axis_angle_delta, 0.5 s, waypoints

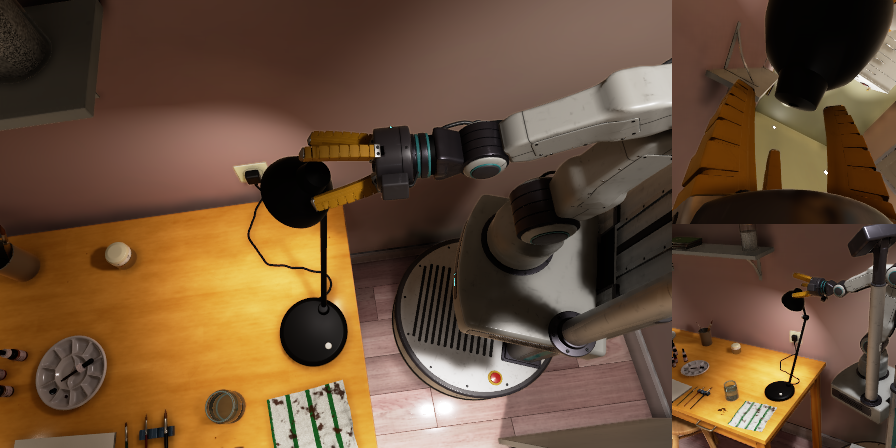R 454 107 1322, 96 26 -6, -23 68 -69, 85. Camera 304 413 1910, 14 -36 -92, -97 -23 -6

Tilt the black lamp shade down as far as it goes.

position: -5.5 -1.6 6.3; rotation: -0.27 0.96 0.00 22.2; gripper: 8.5
